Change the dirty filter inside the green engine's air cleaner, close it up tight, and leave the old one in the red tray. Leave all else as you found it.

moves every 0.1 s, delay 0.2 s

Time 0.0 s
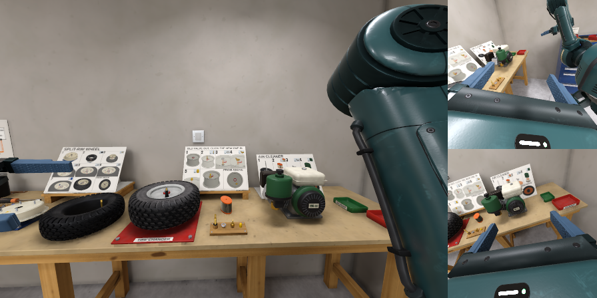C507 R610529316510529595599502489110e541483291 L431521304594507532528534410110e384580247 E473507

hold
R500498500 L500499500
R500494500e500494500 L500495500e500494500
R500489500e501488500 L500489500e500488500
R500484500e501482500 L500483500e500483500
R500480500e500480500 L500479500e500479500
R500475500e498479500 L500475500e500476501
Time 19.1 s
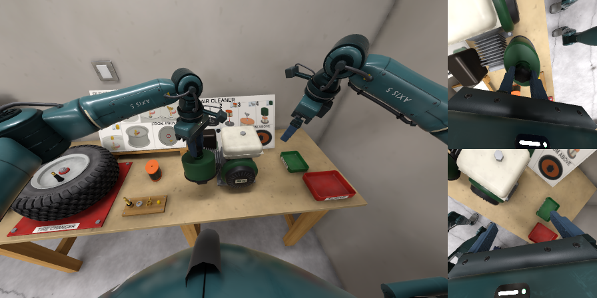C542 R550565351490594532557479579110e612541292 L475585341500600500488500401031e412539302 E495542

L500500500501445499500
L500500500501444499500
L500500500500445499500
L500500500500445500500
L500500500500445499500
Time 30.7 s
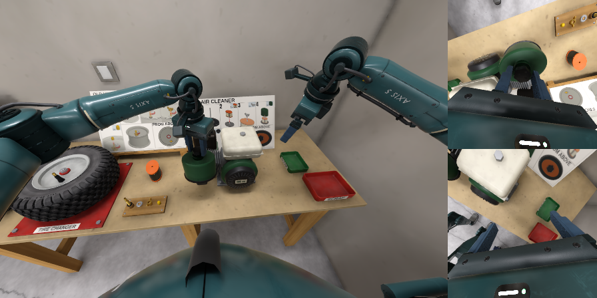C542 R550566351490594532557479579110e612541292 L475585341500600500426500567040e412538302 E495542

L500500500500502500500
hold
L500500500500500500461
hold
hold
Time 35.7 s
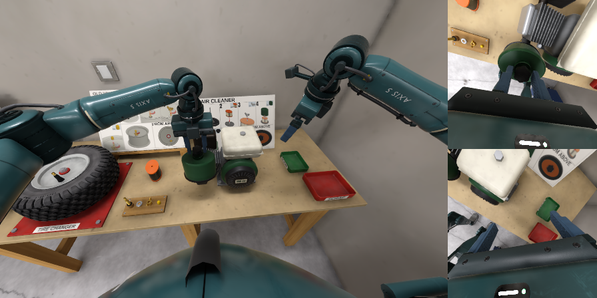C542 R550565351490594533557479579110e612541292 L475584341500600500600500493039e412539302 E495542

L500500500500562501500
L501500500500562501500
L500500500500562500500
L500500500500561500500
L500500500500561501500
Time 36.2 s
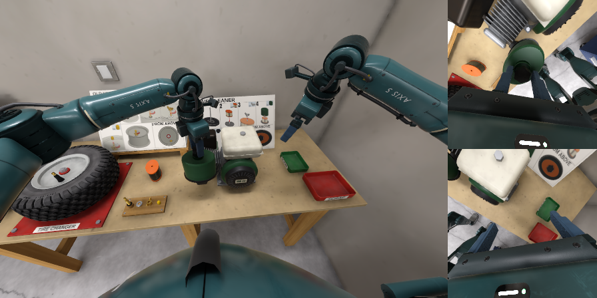C542 R550565351490594532557479579110e612541292 L476584341500600500536500407039e412539302 E495542

L500500500500561501500
L500500500500562501500
L500500500499562501500
L500500500499562501500
L500500500500562501500
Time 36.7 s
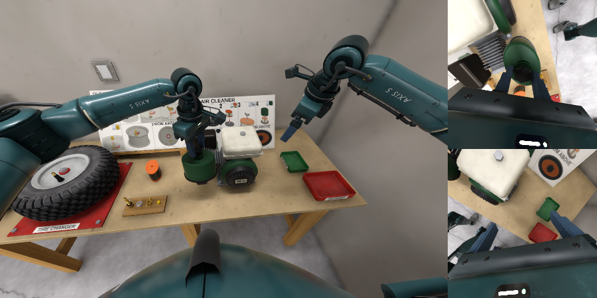C542 R551565351490594532557479579110e612541292 L476584341500600500424500435039e412538302 E495542

L500500500500561501500
L500500500500561501500
L500500500500562500500
L499500500500562500500
L500500500500557501500
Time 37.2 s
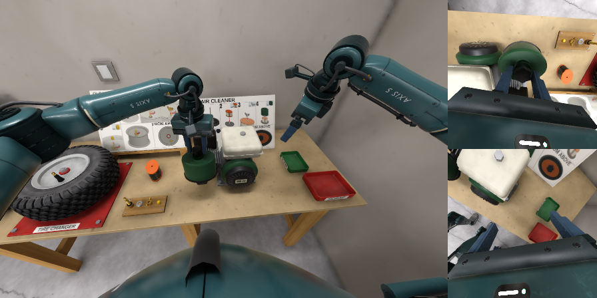C542 R550565351490594532557479579110e612541292 L475584341500600500408500540039e412538302 E495542

L500500500500537501500
L500500500500514501500
L500500500
hold
L500500500500500500461
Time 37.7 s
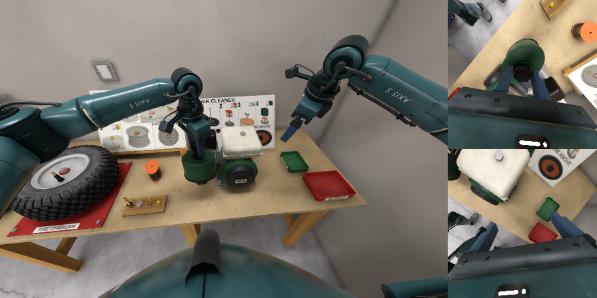C542 R551565351490594532557479579110e612541292 L476584341500600500435500576039e412538302 E495542

hold
hold
hold
L500500500500495500500
L500500500500475499500
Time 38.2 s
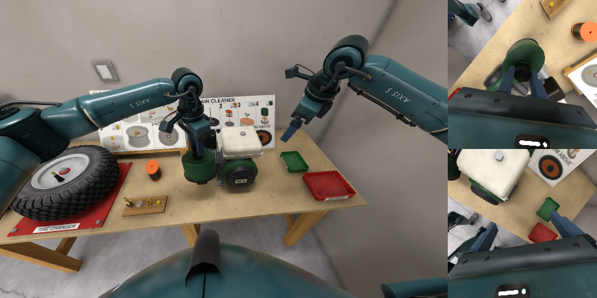C542 R550565351490594532557479579110e612541292 L475584341500600500435500576031e412538302 E495542

L500500500500452499500
L500500500500441499500
L500500500500439499500
L500500500500438499500
L500500500500438498500
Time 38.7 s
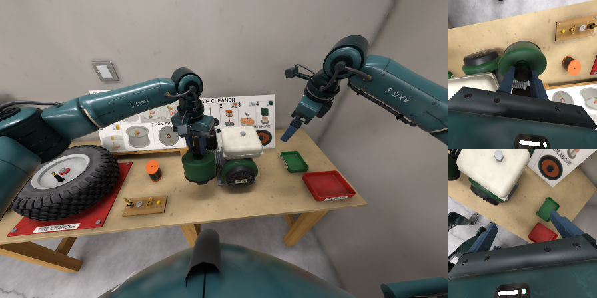C542 R550565351490594532557479579110e612541292 L475584341499600500400499506031e413538302 E495542

L500500500501439498500
L500500500501439498500
L500500500501438499500
L500500500501438499500
L500500500501438499500
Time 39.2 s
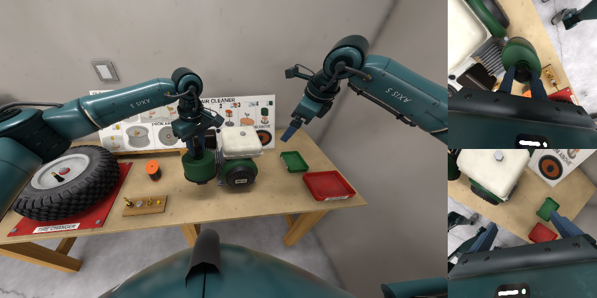C542 R550565351490594532557479579110e612541292 L475584341499600499461499408031e413539302 E495542

L500500500501438499500
L500500500501438499500
L500500500501438499500
L500500500501439499500
L500500500501438500500
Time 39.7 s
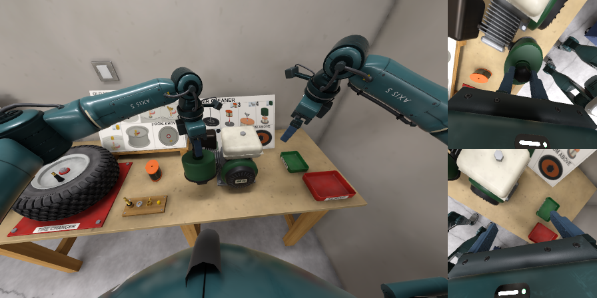C542 R550565351490594532557479579110e612541292 L475584341500600499566499425031e412539302 E495542

L500500500501438500500
L500500500500439500500
L500501500500438500500
L500501500500438500500
L500501500500439499500
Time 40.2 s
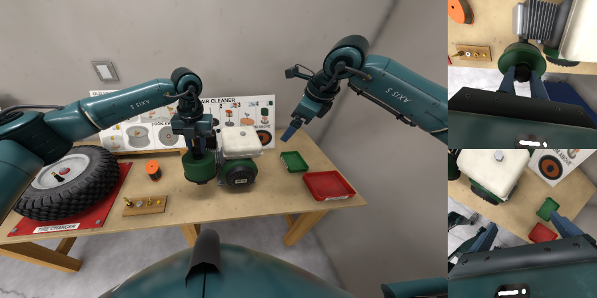C542 R550565351490594533557479579110e612541292 L475584341500600500596500528031e413540302 E495542

L500501500501438499500
L500501500501438499500e499497500
L500501500500438499500
L500501500500438499500
L500501500501442499500
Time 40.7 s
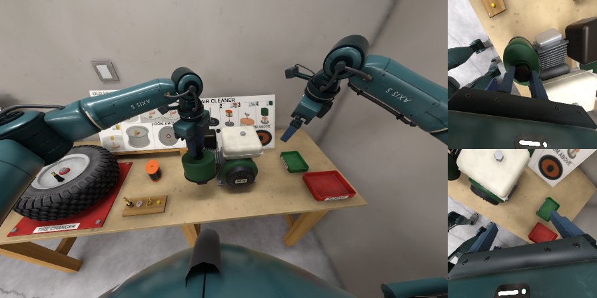C542 R551565351490594532557479579110e612541292 L475584341500600500527500596031e413539302 E495542

L500501500501463499500
hold
L500501500500498500500
hold
hold
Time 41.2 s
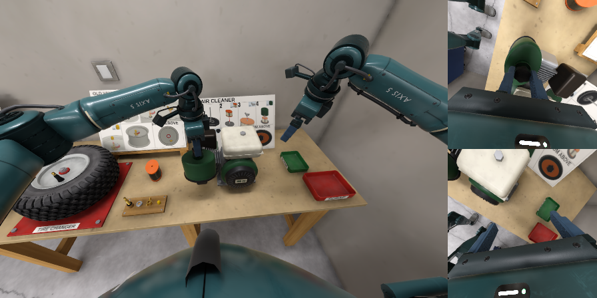C542 R550565351490594533557479579110e612541292 L475584341500600500473500596031e413540302 E495542

L500500500500500500510
L500500500500504500508
L500500500500525500500
L500500500500548501500
L500500500500559501500
L500499500500561501500
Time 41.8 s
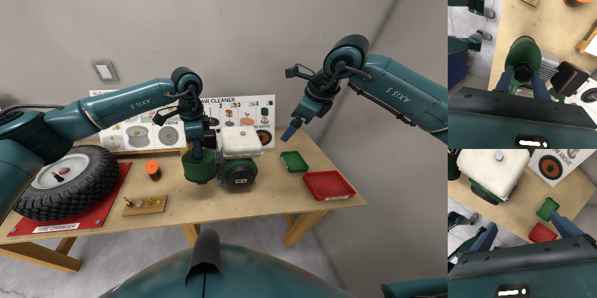C542 R550565351490594532557479579110e612541292 L475584341500600500507500600039e413540302 E495542

L500499500500561500500
L500500500500560500500
L500500500500560500500
L500500500500561501500
L500500500500561501500
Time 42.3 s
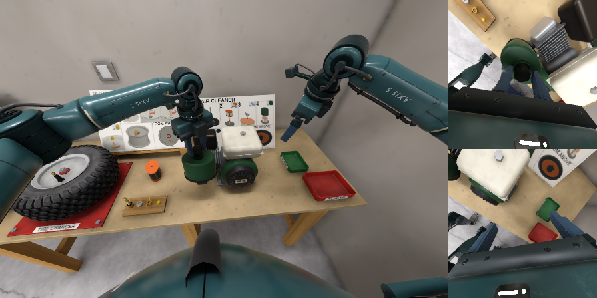C542 R550565351490594532557479579110e612541292 L475584341500600500592500539039e412539302 E495542

L500500500500560501500
L500500501500560500500
L500500500500560500500
L500500500500561501500
L500500500500561501500
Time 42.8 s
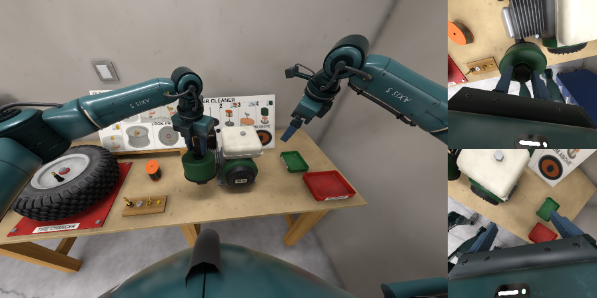C542 R550565351490594532557479579110e612541292 L475584341500600500583500444039e412539302 E495542

L500500500500561501500
L500500500500561500500
L500500500499560501500
L500500500499561501500
L500500500500561501500
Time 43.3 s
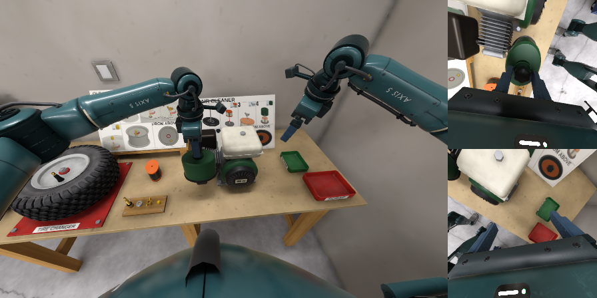C542 R550565351490594532557479579110e612541292 L475584341500600500487500401039e412538302 E495542

L500500500500560500500
L500500500500560500500
L500500500500560501500
L500500500500561501500
L500500500500557501500
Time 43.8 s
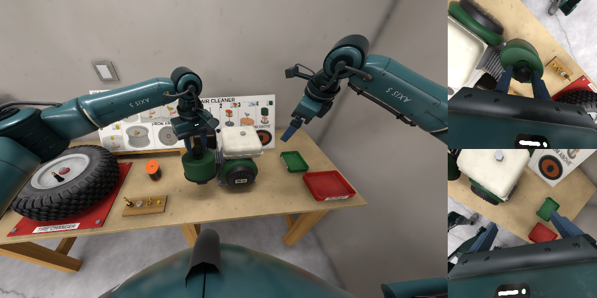C542 R551565351490594532557479579110e612541292 L475584341500600500406500467039e412538302 E495542

L500500500500536501500
L500500500500514500500
hold
hold
L500500500500499500461
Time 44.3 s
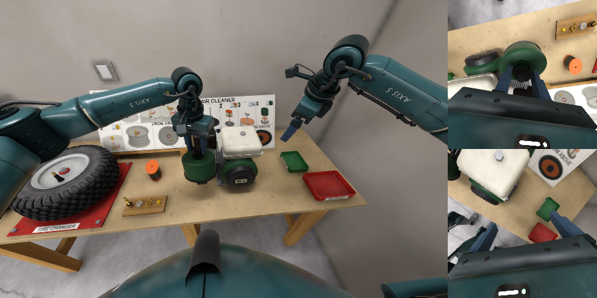C542 R550565351490594532557479579110e612541292 L475584341500600500405500532039e412538302 E495542

hold
hold
hold
L500500500500496500500
L500500500500477500500
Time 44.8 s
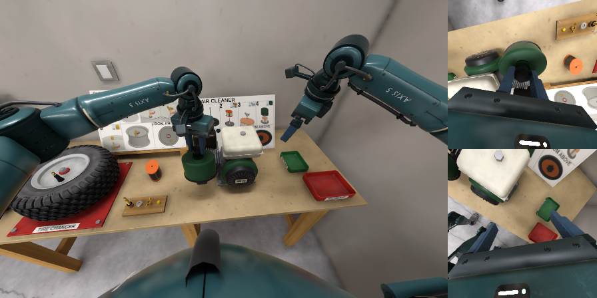C542 R551565351490594532557479579110e612541292 L475584341500600500405500531031e412538302 E495542

L500500500500457500500
L500500500500446499500
L500500500500444499500
L500500500500444499500
L500500500500444499500
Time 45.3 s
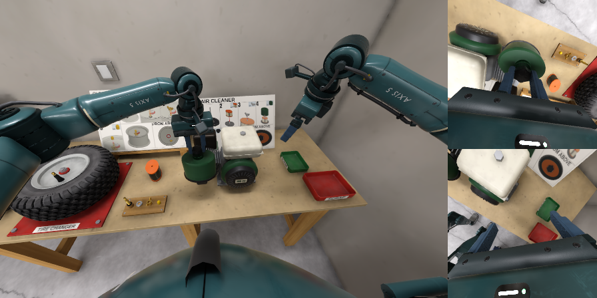C542 R550565351490594532557479579110e612541292 L475584341500600500413500451031e412538302 E495542

L500500500500444499500
L500500500501443499500
L500500500501443499500
L500500500501444499500
L500500500501443499500
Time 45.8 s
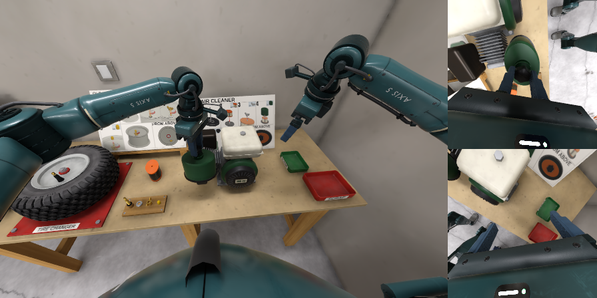C542 R550565351490594532557479579110e612541292 L475584341500600499497499400031e413538302 E495542

L500500500501443499500
L500500500501443500500
L500500500501443500500
L500500500501444500500
L500500500501444500500
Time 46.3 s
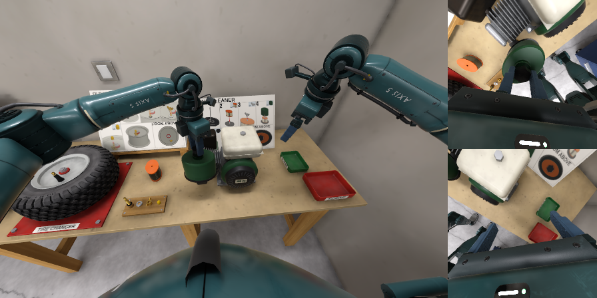C542 R551565351490594532557479579110e612541292 L475584341500600499578499438031e412539302 E495542

L500500500501444500500
L500501500500443500500
L500501500500443499500
L500501500500443499500
L500501500500444500500
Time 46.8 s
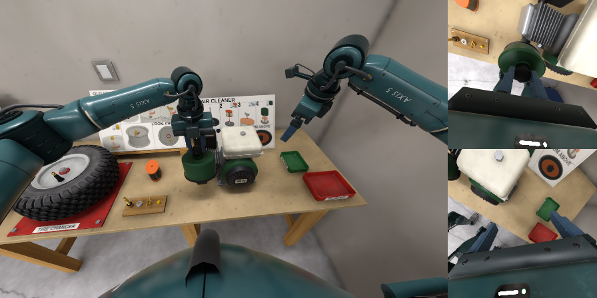C542 R550565351490594533557479579110e612541292 L475584341500600500589500545031e412540302 E495542

L500501500500444500500
L500501500500444499500
L500500500500447499500
L500498500500466500500
L500496500
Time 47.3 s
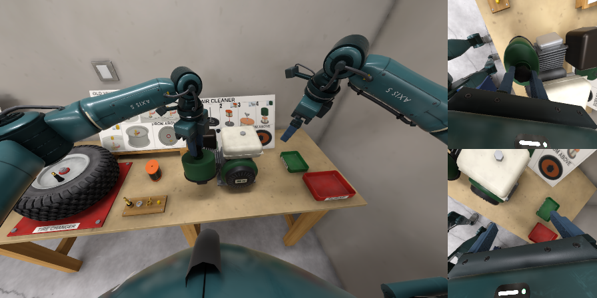C542 R551565351490594532557479579110e612541292 L475584341500600500513500599031e413540302 E495542

L500496500500498500500
hold
hold
R484503499499496501500 L500487501
R468506497498491501500 L496477503500501500500
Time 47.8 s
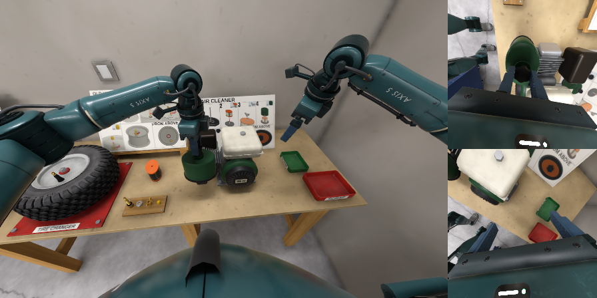C542 R551565351490594532557479579110e612541292 L475583341500600500509500600031e413540302 E495542

R454508495497487502500 L483485511500503500500
R448509494496485503500e474502523 L469503520500505500500
R444510493496484503500e472502523 L461519525500506500500
R445509493496484503500 L461527525500506500500
R445509492496484503500 L460531526500506500500
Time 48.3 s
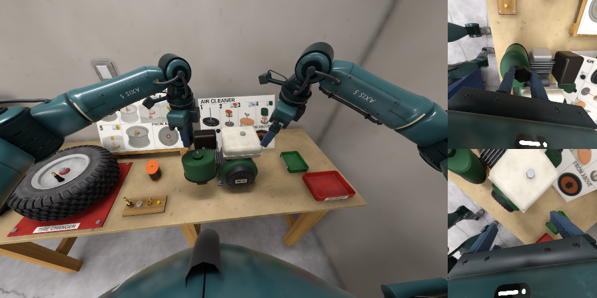C542 R525570348479595522536486592110e601543302 L463582350500600500516500599031e409538300 E495542

R446509493496484503500 L461530526500506500500
R446510493496484503500 L463532524501506501500
R445510493496484503500 L465536523501506501500
R446509493496485503500 L470540520501507500500
R449509493496485503500 L475545516500507500500
